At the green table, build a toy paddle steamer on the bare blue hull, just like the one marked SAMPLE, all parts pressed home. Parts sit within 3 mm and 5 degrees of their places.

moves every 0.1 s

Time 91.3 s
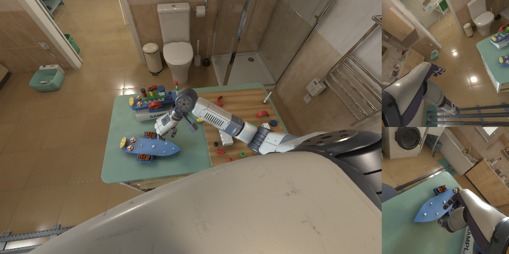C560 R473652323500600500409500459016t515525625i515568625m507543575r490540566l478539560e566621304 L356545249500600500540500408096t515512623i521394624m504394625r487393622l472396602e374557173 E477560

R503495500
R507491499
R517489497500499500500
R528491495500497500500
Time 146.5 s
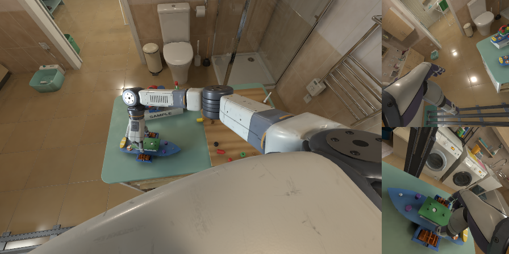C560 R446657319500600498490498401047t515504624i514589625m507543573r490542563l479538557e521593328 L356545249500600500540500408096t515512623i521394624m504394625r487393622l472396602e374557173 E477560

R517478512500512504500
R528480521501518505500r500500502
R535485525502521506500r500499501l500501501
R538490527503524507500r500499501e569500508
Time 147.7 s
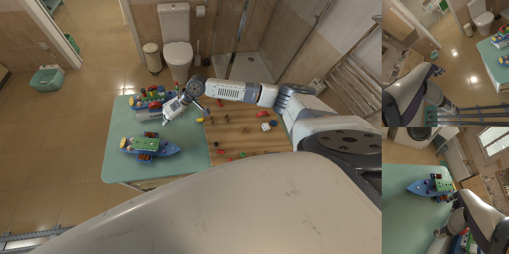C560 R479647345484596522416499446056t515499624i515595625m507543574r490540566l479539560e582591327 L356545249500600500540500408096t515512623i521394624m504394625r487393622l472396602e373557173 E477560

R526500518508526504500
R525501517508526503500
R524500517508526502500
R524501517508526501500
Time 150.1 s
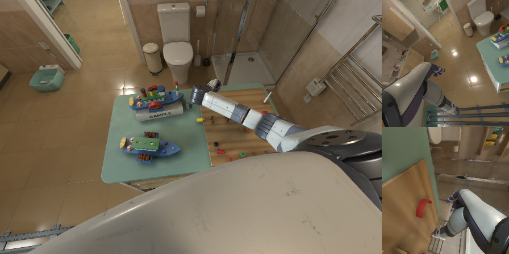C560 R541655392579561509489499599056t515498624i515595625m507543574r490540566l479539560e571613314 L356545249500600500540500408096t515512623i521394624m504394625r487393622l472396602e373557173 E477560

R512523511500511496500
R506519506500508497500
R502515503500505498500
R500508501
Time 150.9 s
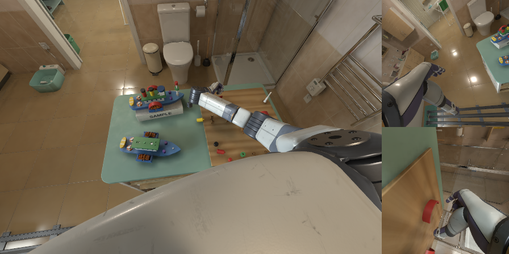C560 R544663395582557499502500600056t515498624i515595625m507543574r490540566l479539560e562614315 L356545249500600500540500408096t515512623i521394624m504394625r487393622l472396602e373557173 E477560

R500508500
R499513499
R499515499499499500500
R500516499
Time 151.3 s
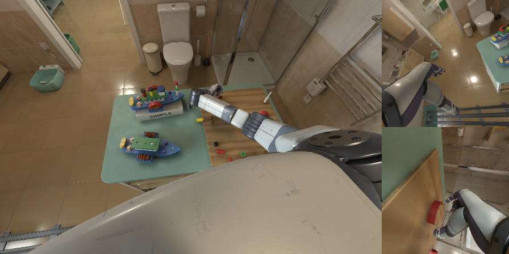C560 R544667395582557499501500600056t515498624i515595625m507543574r490540566l479539560e561614315 L356545249500600500540500408096t515512623i521394624m504394625r487393622l472396602e374557173 E477560

R501515500t500506500i500495500
R500512500
R499508500t500506500
Rt500506500i500496500
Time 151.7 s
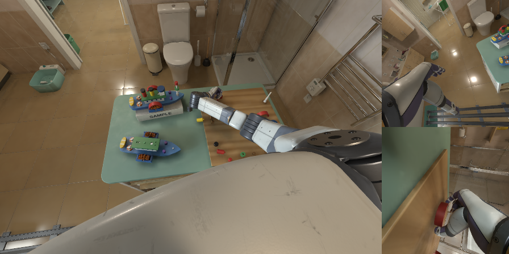C560 R544672395582557499501501600048t515504624i515590625m507543574r490540566l479539560e559615314 L356545249500600500540500408096t515512623i521394624m504394625r487393622l472396602e373557173 E477560

R500502500t500505500i500495500
Rt500505500
Rt500501500i501500500
Rt501508500i501493500m500500499r500500499l500500499
Rt501516500i501485500m500500497r500500497l500500497
Rt501521498i501479498l501500497
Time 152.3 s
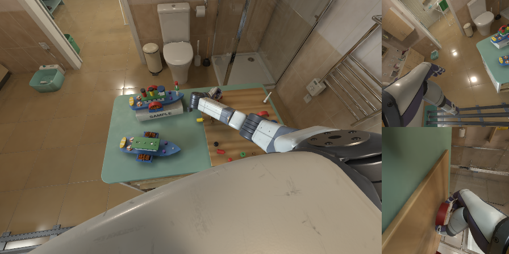C560 R544672395582557499501501600042t515509624i515587625m507544573r490540565l478539559e558615314 L356545249500600500540500408096t515512623i521394624m504394625r487393622l472396602e373557173 E477560

Ri501480499m500500497r500500497
Rt502521497i502478498m500500497r500500497l501501498
R500497500m500500497l501500498
R500491500500499501500t501521498m500500497r500500497l500500498
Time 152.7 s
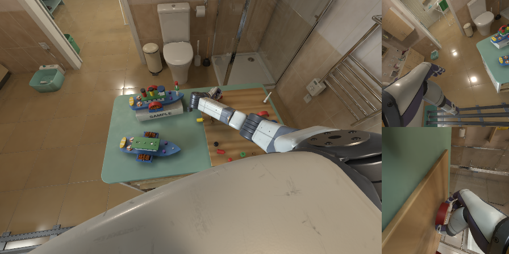C560 R544672395582557499501501600041t515510624i515586625m507544569r490540561l479540555e559615314 L356545249500600500540500408096t515512623i521394624m504394625r487393622l472396602e373557173 E477560

R498483498500498502500m500500497r500500497l500500498e515496501
R493474495500495504500
R485469490500492507500m500500497r500501497l500501498
R475469483500489511500
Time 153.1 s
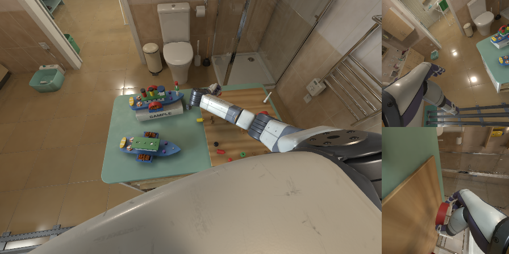C560 R540662392578563505493500600041t515510624i515586625m507544565r490541558l479540553e566614314 L356545249500600500540500408096t515512623i521394624m504394625r487393622l472396602e373557173 E477560

R468475478499487512500
R465480476498486513500m500501498r499501499l500501499
R465486476497486513500
R465491476496485514500e513501493
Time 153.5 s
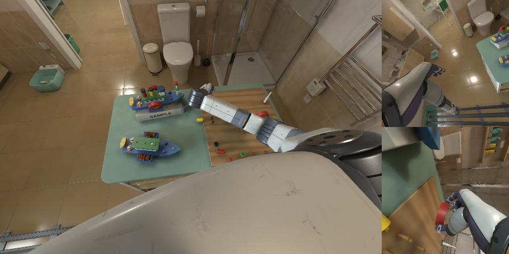C560 R526655384563576517474500597041t515510624i515586625m507545563r490542557l478541552e573615310 L356545249500600500540500408096t515512623i521394624m504394625r487393622l472396602e374557173 E477560

R467494478495485514500t502521498r500502499l500501499
R469495479495485513500
R469496480494485513500
R470498480494485513500
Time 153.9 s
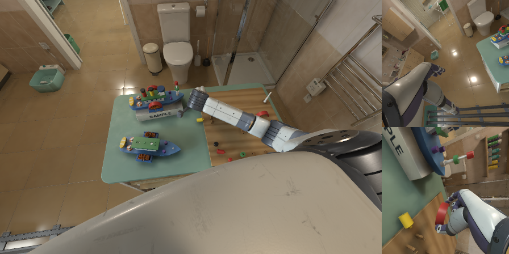C560 R515654376547585522457500590041t515510625i515586625m507545563r490543556l478542551e577615307 L356545249500600500540500408096t515512623i521394624m504394625r487393622l472396602e373557173 E477560

R471499481493485513500
R472499482493485512500
R472499483492484512500
R472499483491484512500
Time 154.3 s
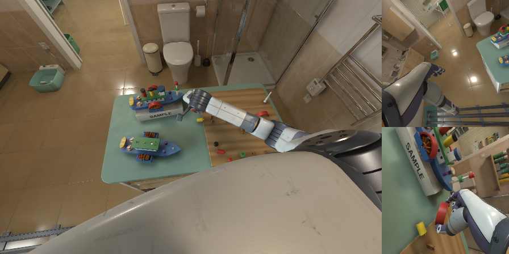C560 R502654368526594521437500578041t516510625i515586625m507545563r490543556l478542551e580615306 L356545249500600500540500408096t515512623i521394624m504394625r487393622l472396602e373557173 E477560

R472499483490485511500
R472499483490485511500
R471500483490485510500
R472500483489485510500
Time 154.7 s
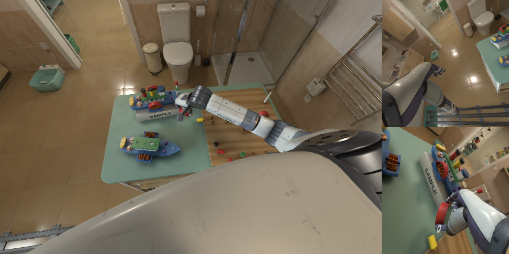C560 R491654362511599513424500565041t516510625i515586625m507545563r490543556l478542551e580614307 L356545249500600500540500408096t515512623i521394624m504394625r487393622l472396602e373557173 E477560

R471500483488485509500
R470499483488484509500
R469500482488485508500
R467501482488485507500
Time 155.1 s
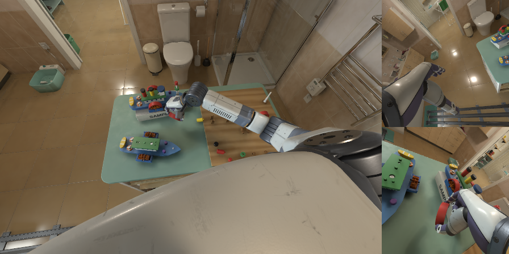C560 R478654353498600496411500546041t516510625i515586625m507545563r490543556l478542551e576614310 L356545249500600500540500408096t515512623i521394624m504394625r487393622l472396602e373557173 E477560

R466501481487485506500
R464501481487484506500
R463502479487485505500
R462503479487486504500
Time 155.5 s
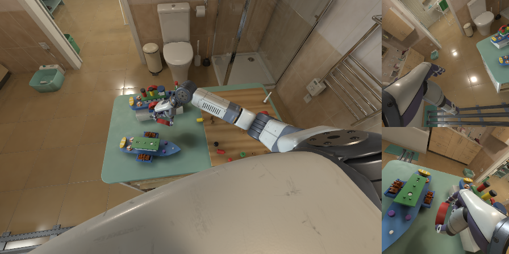C560 R464654345494597478404500528041t516510625i515586625m507545563r490543556l478542551e565614314 L356545249500600500540500408096t515512623i521394624m504394625r487393622l472396602e373557173 E477560

R463503479488487503500
R465504481490489503500
R469506483492491502500
R475507486493493501500
